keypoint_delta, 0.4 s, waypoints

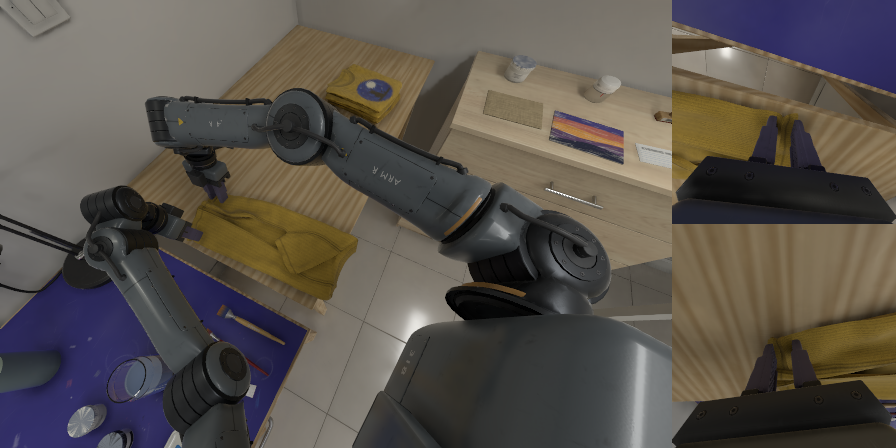R -351 565 360, -13 97 -19, 94 6 -34, 24. L -396 567 238, 6 98 16, -94 0 34, 22. Base. Head -56 65. Camera 584, 0 90 43, 100 0 0

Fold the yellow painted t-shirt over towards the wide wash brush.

R506504497511501496490500504 L507505497510500497490500504
